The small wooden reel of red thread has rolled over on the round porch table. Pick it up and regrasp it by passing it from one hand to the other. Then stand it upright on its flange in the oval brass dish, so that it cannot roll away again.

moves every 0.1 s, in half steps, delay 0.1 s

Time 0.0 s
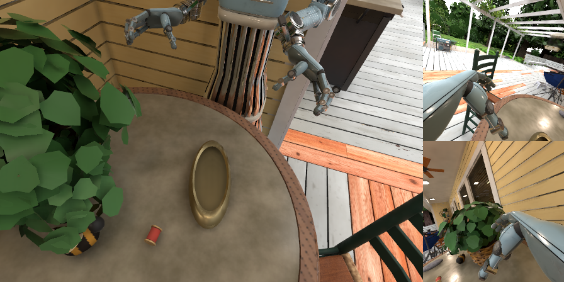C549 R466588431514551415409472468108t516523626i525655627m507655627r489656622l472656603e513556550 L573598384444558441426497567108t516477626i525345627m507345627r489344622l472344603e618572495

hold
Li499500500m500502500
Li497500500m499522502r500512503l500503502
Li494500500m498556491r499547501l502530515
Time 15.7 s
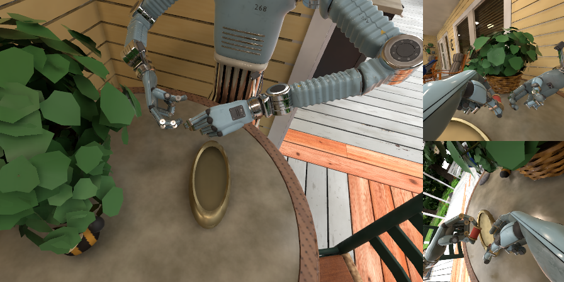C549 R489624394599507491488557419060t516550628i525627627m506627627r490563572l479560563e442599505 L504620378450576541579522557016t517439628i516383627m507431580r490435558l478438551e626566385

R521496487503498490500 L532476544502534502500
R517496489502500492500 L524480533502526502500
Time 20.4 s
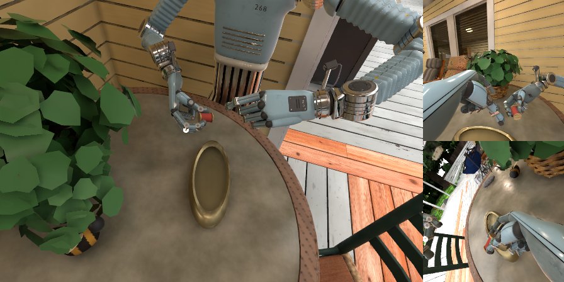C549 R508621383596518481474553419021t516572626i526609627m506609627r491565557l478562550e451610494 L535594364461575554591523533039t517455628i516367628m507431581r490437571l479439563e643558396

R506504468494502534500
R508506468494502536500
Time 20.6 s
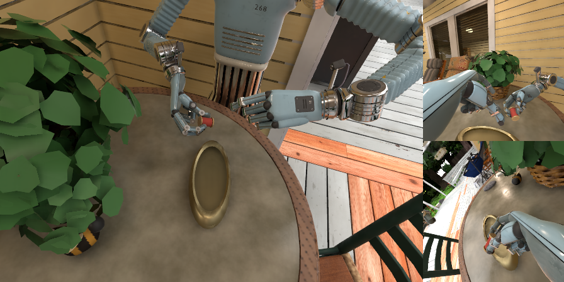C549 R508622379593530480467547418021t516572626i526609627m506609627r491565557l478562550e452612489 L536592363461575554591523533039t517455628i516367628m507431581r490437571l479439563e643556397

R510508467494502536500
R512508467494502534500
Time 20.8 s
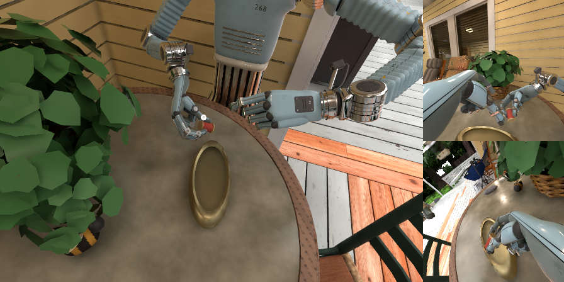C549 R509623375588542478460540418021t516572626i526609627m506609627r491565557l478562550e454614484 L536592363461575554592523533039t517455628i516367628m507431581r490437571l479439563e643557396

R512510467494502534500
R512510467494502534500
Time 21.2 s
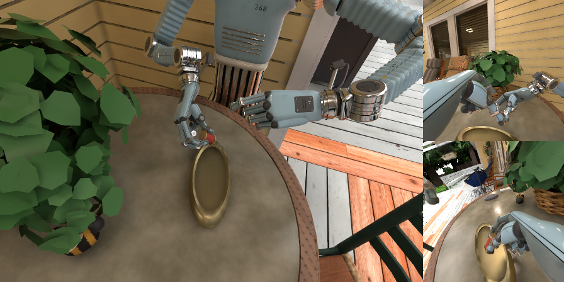C549 R511626367574562474450525417021t516572626i526609627m506609627r491565557l478562550e460617474 L536592363461575554592523533039t517455628i516367628m507431581r490437571l479439563e643557396

R514514469492502536500
R514514471494504534500
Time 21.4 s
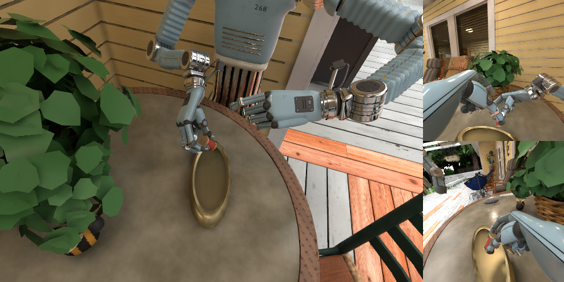C549 R512628364564571472447515416021t516572626i526609627m506609627r491565557l478562550e463618469 L536592363461575554592523533039t517455628i516367628m507431581r490437571l479439563e643557396

R514516473494504534500
R513516475494502534500e520502467
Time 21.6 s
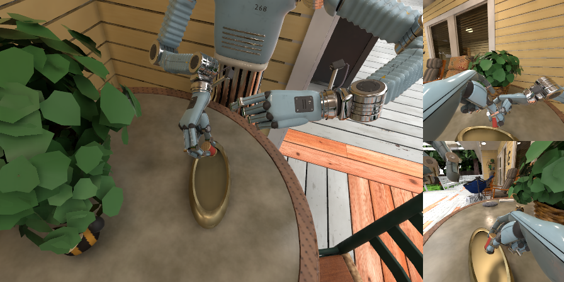C549 R513630360554578469445506417021t516572626i526609627m506609627r491565557l478562550e466618465 L536592363461575554592523533039t517455628i516367628m507431581r490437571l479439563e643557396

R513518479494502534500e518500469
R511520481494502534500
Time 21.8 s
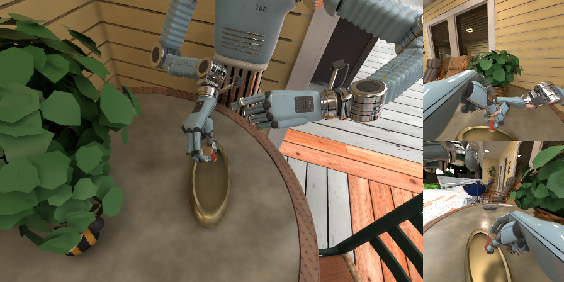C549 R514632357543584467444496417021t516572626i526609627m506609627r491565557l478562550e469619462 L536592363461575554592523533039t517455628i516367628m507431581r490437571l479439563e643557396

R511520485494502534500
R511522489494502534500
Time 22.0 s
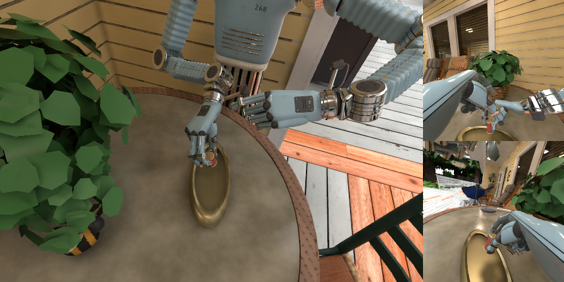C549 R514635355531588465444487418021t516572626i526609627m506609627r491565557l478562550e471619459 L536592363461575554591523533039t517455628i516367628m507431581r490437571l479439563e643557396

R508524492494502534500
R506520496494502528500
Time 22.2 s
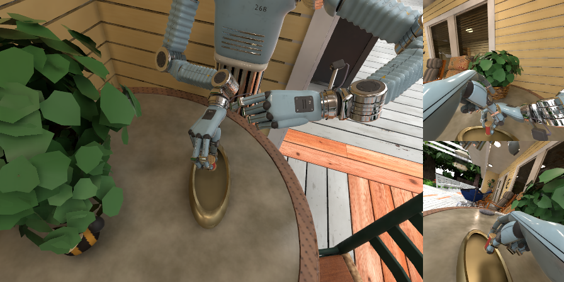C549 R515638354519591463446478419021t516572626i526609627m506609627r491565557l478562550e474619457 L536592363461575554592523533039t517455628i516367628m507431581r490437571l479439563e643557396

R504514498497500520500
R502508500497500510500
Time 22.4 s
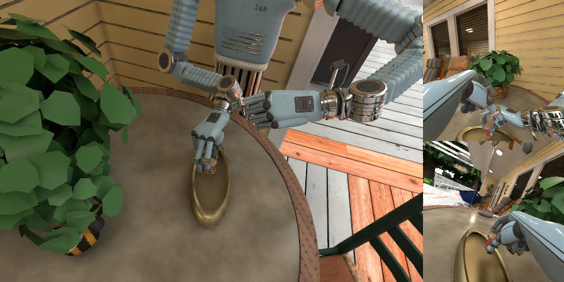C549 R515640353510591461448471420021t516572626i526609627m506609627r491565557l478562550e477619456 L536592363461575554592523533039t517455628i516367628m507431581r490437571l479439563e643557396

hold
hold
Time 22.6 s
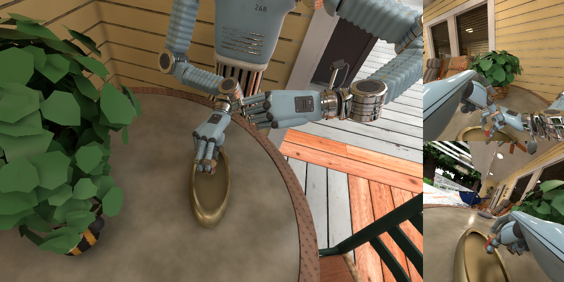C549 R515641353507591460449469420021t516572626i526609627m506609627r491565557l478562550e477619455 L536592363461575554592523533039t517455628i516367628m507431581r490437571l479439563e643557396

hold
R504512500500500502500
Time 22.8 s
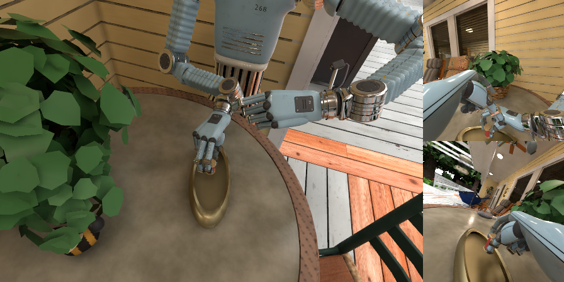C549 R515641353507591460449469420021t516572626i526609627m506609627r491565557l478562550e477620456 L536592363461575554591523533039t517455628i516367628m507431581r490437571l479439563e643557396

R510526503498500504500
R510532503e508502502
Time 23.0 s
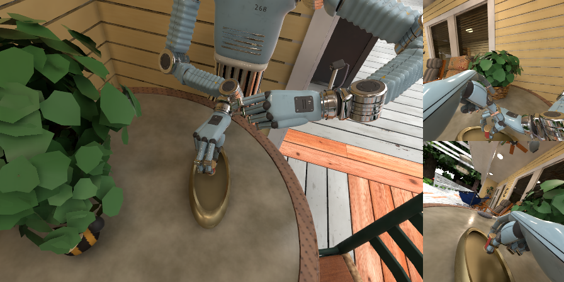C549 R516643353506591460449468420021t516572626i526609627m506609627r491565557l478562550e478620456 L536592363461575554592523533039t517455628i516367628m507431581r490437571l479439563e643557396

R506534502e504500500
R502528500
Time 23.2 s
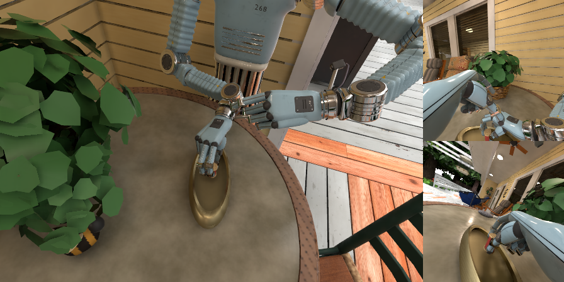C549 R517646353505591459449467420021t516572626i526609627m506609627r491565557l478562550e479620456 L536592363461575554591523533039t517455628i516367628m507431581r490437571l479439563e643557396

R502524500
R502516500
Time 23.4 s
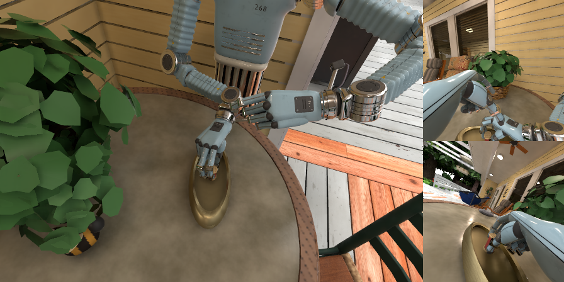C549 R517649353506591459449467420021t516572626i526609627m506609627r491565557l478562550e479620456 L536592363461575554592523533039t517455628i516367628m507431581r490437571l479439563e643557396

R500510502
hold
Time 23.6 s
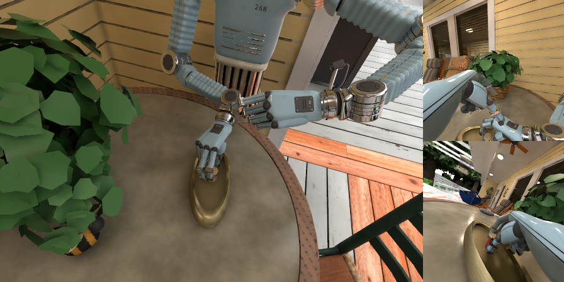C549 R517651353506591459449467420021t516572626i526609627m506609627r491565557l478562550e480620456 L536592363461575554591523533039t517455628i516367628m507431581r490437571l479439563e643557396

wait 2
Rt500503499i499496499m500496499
Rt500499500i500499500m500499500
R500500500t500498499i500502500m500502500
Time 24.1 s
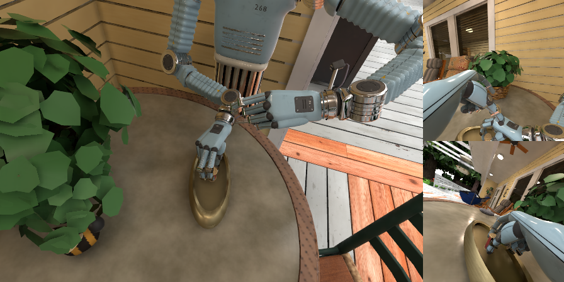C549 R517651354506591459449467420022t516570626i526609627m506609627r491565557l478562550e480620457 L536592363461575554591523533039t517455628i516367628m507431581r490437571l479439563e643557396

Rt500497500i500504500m500504500
Rt500490501i500511500m500511500r500500502l500500502
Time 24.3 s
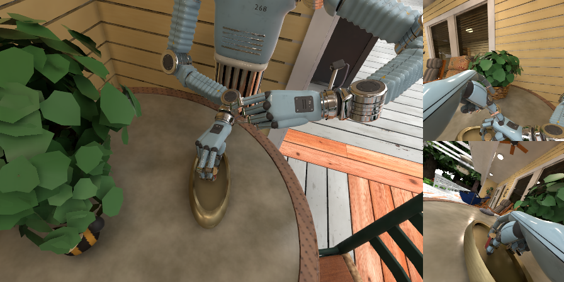C549 R517651354506591459449467420025t516569626i526611627m506610627r491565557l478562550e480620457 L536592363461575554591523533039t517455628i516367628m507431581r490437571l479439563e643557396

Rt500488501i500511500m500511500r500496505l501499507
Rt500491501i500507500m500507500r500499506l501499505
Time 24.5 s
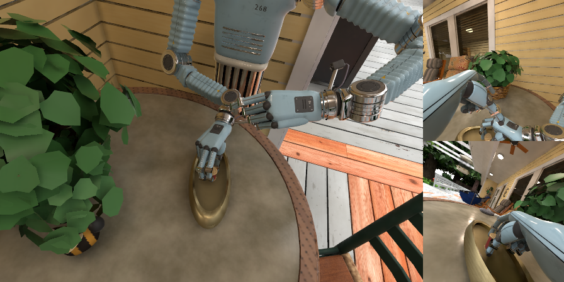C549 R517651353506591459449467420037t516563627i526618628m506617627r491565559l478562552e480620457 L536592363461575554591523533039t517455628i516367628m507431581r490437571l479439563e643557396

Rt500497500i499501500r500497507l502499507
Rt500499500r500501508l501500505
